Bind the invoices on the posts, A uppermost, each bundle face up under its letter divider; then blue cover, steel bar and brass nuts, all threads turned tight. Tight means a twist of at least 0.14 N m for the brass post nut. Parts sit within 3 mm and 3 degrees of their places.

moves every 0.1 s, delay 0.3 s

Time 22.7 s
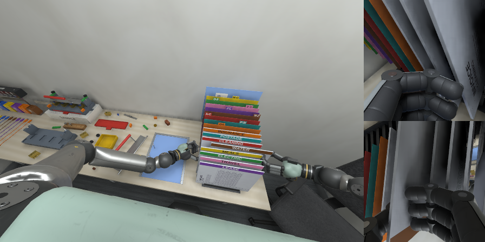C551 R599654310426546549444499417000t500474644i523487627m500488627r477488627e644565216 L523673340580530551541534416051t500591634i523522598m500522598r477522598e401613299 E510550

R501466506496496486500 L455494502498502501500t500503498e468474495
R501465506496496485500 L452489497498504503500t500504497e465466494
R501465507496496485500 L451485493497506504500t500504497
R495465508497496487500 L451483490495508505500
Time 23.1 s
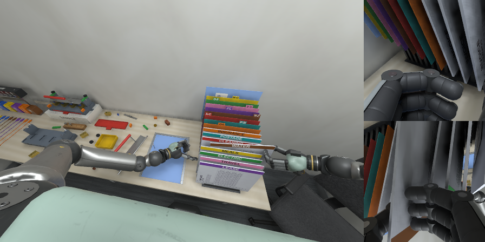C551 R599644312431558542450503414000t500474644i523487627m500487628r477487627e644561213 L509672342581531550540534415050t500590636i523522598m500522598r477522598e392608296 E510550

R485466510498498490500 L450483489495508505500
R474467512498499494500 L450482489496508505500
R464468515498500498500 L450482489496509505500
R458468517499501501500 L450482489495509505500
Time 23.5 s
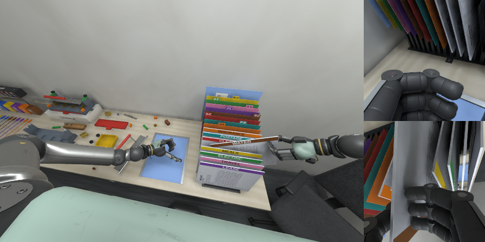C551 R598630314441573534457507410000t500474644i523487627m500487628r477488629e644559215 L488666339582539541530531410054t500594634i523522598m500522598r477522598e376591291 E510550

R456469517499502501500i500499498m500499496r500498495e499502529 L451482489495508505500
R457470516499502501500i500499496e498498532 L451485491495508506500
R457469516i500498495m500498495r500498495 L451490494495509506500
R457469516500501502500i500495495m500494492r500493492 L452498499495509505500
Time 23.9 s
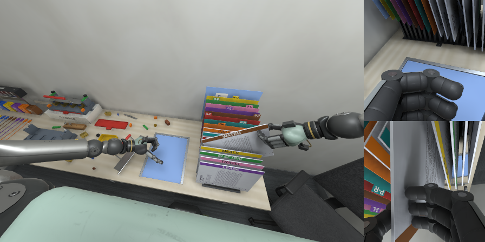C551 R583617321443576531458504410000t500474644i523488628m500488629r477489630e645561225 L466659333583548528516527405055t500594633i523522598m500522598r477522598e363574278 E510550

R457470516499501502500i500491496m500489491r500488489 L453509505496508505500
R458471515499501502500i500492500m500490494r500489490 L455517510496508505500
R457470516499501502500 L457520512496508505500
R458471515498501502500 L465517511497506504500
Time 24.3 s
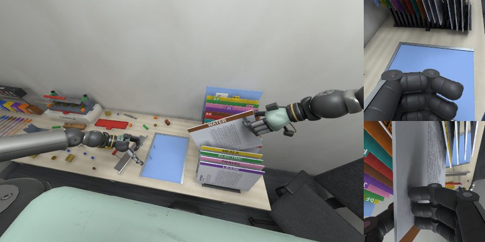C551 R564604329442576531456503410000t500478643i523491626m500492627r477492629e643560241 L445656332581556514503521402055t500594633i523522598m500522598r477522598e358565269 E510550

R459471514498501502500 L476512507497504503500
R464476510497502503500 L488506503498503503500
R471484505495505505500 L496501500
R479493499492508507500 L500499498
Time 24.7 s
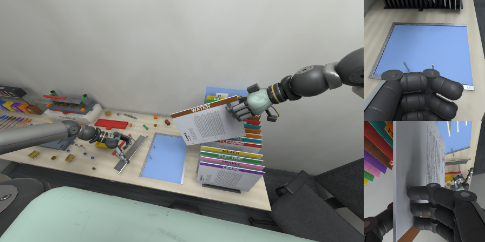C551 R545591336441576529454499411000t500477643i523490627m500491628r477491628e637557259 L428664336579562503492515402055t500594633i523522598m500522598r477522598e360567273 E510550

R485500494490510509500
R488505492488511510500
R489507492488511510500e501510500
R488506492488510510500e501510500
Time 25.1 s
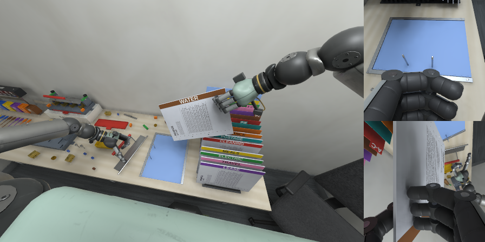C551 R533586338438574527447487416000t500477643i523490627m500491628r477491628e631555271 L426665336577563501490514401055t500594633i523522598m500522598r477522598e362568275 E510550

R488506492488511510500e501512498
R489507492488511510500e501513499
R489505491488511511500
R488508491488511511500
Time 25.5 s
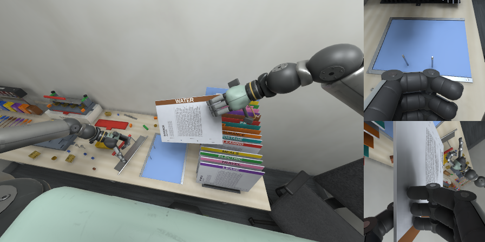C551 R527590335432570524438464431000t500476643i523490628m500490628r477491628e630560271 L426666336577563501490514401055t500594633i523522598m500522598r477522598e362568276 E510550

R486511492490512511500
R483516493493513511500
R480521494496513512500
R477525494497514513500
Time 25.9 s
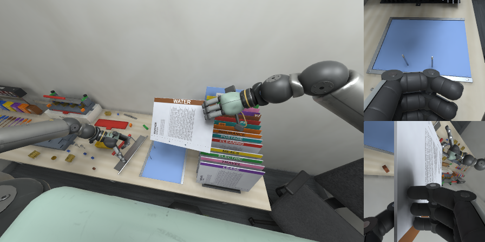C551 R521593332427563525434443451000t500476643i523490628m500490628r477491627e631566270 L426665336577563501490514401055t500594633i523522598m500522598r477522598e361568275 E510550

R476527494498515513500 L501499499
R476528494499515513500
R476527494499515513500
R475527494499515513500
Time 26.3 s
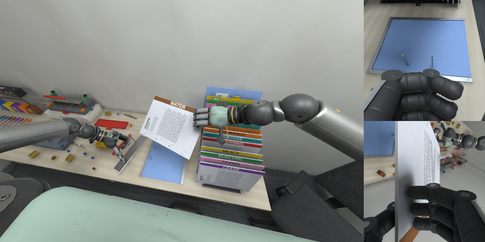C551 R511603331423552537437429469000t500476643i523490628m500490628r477491627e631577267 L426665337577563501490514401055t500594633i523522598m500522598r477522598e361568275 E510550

R475527494499515513500e482545486
R474528494499515513500e476549483
R475527494499515513500e470554478
R476528493499515512500e464555472
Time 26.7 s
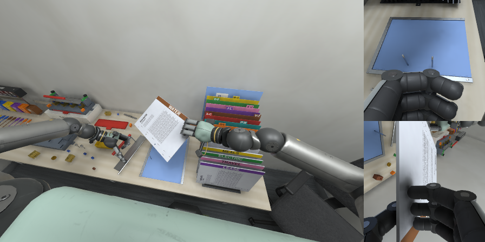C551 R500615329425539553447417485000t500476643i523490629m500491628r477491627e626595263 L426666337577563501490514401055t500594633i523522598m500522598r477522598e362568275 E510550

R479529491499515511500
R484530487499516510500
R491532482499518509500
R496535478498519507500
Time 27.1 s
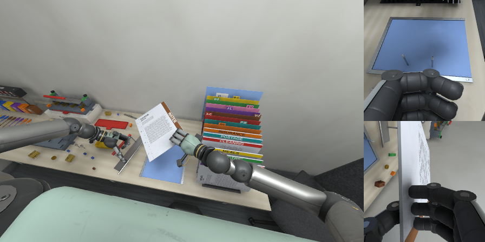C551 R489628328432528568460408499000t500476643i523491630m500491628r477491627e614618254 L426666337577563501490514401055t500594633i523522598m500522598r477522598e362568275 E510550

R500535476498518505500
R501536475498519505500
R501536475498519506500e458516461
R500534477498518505500e460511468
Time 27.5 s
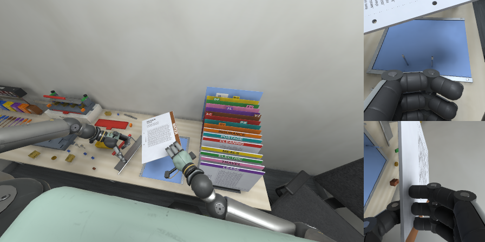C551 R486643321449525582473405512000t500476643i523491630m500491628r477491627e596635236 L426666337577563501490514401055t500594633i523522598m500522598r477522598e362568276 E510550

R500533478498517505500e460508470
R500531481498514504500e466504476
R501526486499510503500e476502485
R501520492500506502500
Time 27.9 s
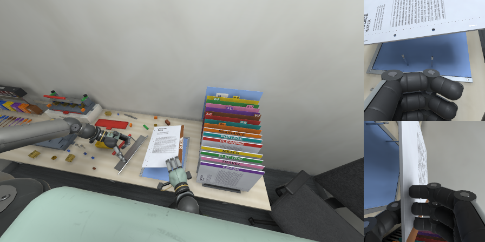C551 R487659311471526592485404523000t500475643i523491630m500491628r477491627e579642219 L426666337577563501490514401055t500594633i523522598m500522598r477522598e362568276 E510550

R501513497
R501506499
hold
hold
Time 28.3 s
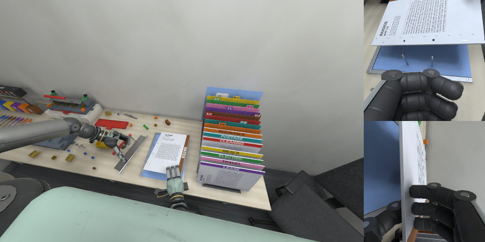C551 R487670306483528595492404527000t500475643i523491631m500491628r477491627e568643211 L426666337577563501490514401055t500594633i523522598m500522598r477522598e362568276 E510550

hold
hold
hold
hold
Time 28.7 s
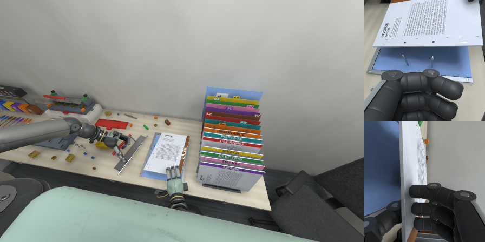C551 R487671306483528595492404527000t500475643i523491631m500491628r477491627e568643211 L426666337577563501490514401055t500594633i523522598m500522598r477522598e362568276 E510550

R501499499
R502499499 L502499498
L503499498
hold
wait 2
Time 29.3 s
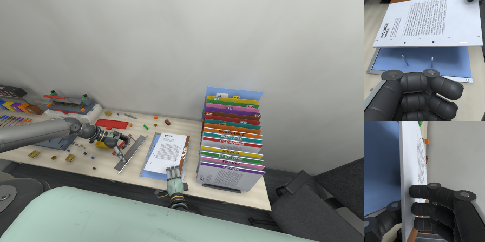C551 R488671306483528594492404527000t500475643i523491631m500491628r477491627e568643211 L426666337577563501490514401055t500594633i523522598m500522598r477522598e362568276 E510550

R498502500503499500500
R495506500504499500500
R491510501506498501500
R489512502508497501500
R491510502507497501500
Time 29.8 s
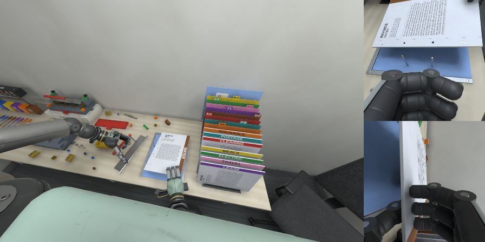C551 R487672307482527595492404525000t500475643i523491631m500491628r477491627e568643211 L427666337577563501490514401055t500594633i523522598m500522598r477522598e362568276 E510550

R493507501505497501500
R497503500
hold
R501499499
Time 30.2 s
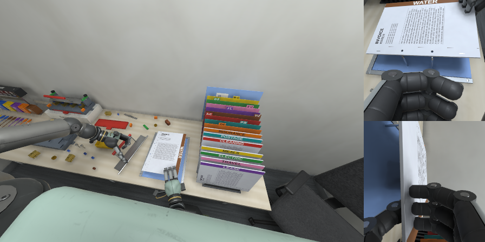C551 R483677308479518596492402517000t500475643i523491631m500491628r477491627e565644213 L427666337577563501490514401055t500594633i523522598m500522598r477522598e362568276 E510550

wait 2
R501499499501500501500
R501500499
R501503499501501501500
R501505499
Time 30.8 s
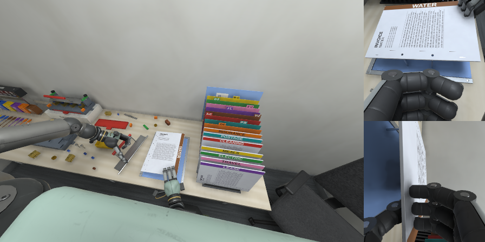C551 R482678308477517596492401515000t500475643i523491631m500491628r477491627e565644214 L427666337577563501490514401055t500594633i523522598m500522598r477522598e362568276 E510550

R501507499
R501508499
R501507499
R501505499
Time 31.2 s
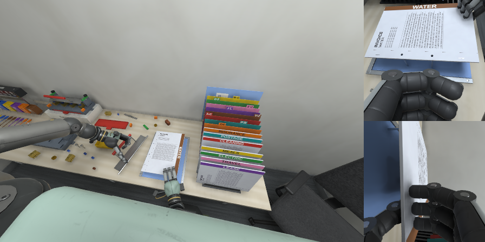C551 R482680308478516596493401515000t500475643i523491631m500491628r477491627e564644214 L427666337577563501490514401055t500594633i523522598m500522598r477522598e362568276 E510550

hold
hold
hold
R500502498
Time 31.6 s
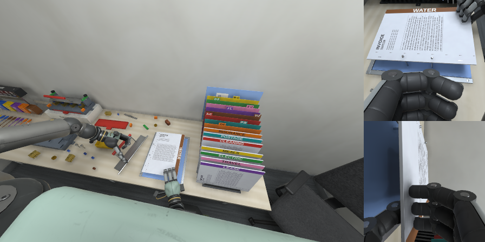C551 R482683308478516596493401515000t500476643i523491630m500491628r477491627e563644214 L427666337577563501490514401055t500594633i523522598m500522598r477522598e362568276 E510550

R500506499
R501510499
R501513499500500501500
R501512499
R501507499500500500500
